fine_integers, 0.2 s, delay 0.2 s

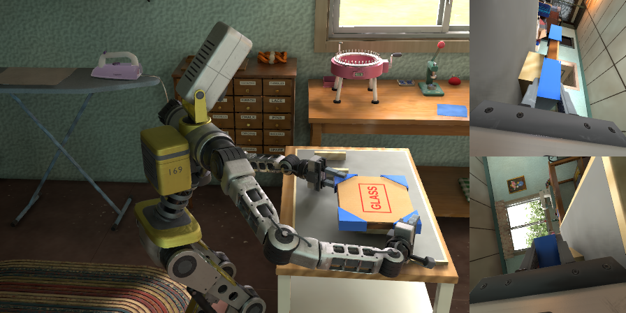R 487 -534 84, 86 50 0, 0 0 -100, 32. L 464 -221 84, 42 -91 0, -1 0 100, 33. Base. Camera -549 -1499 975, 39 81 -44, 89 -45 -3
48687,-53352,8389,-14151,8124,-8144,3248,46405,-22068,8356,15470,3332,3453,3252,0,0,0

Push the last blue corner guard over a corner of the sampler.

48604,-52603,8398,-14156,8110,-8143,0,46526,-22706,8365,15482,3344,3448,2256,-1,-1,1
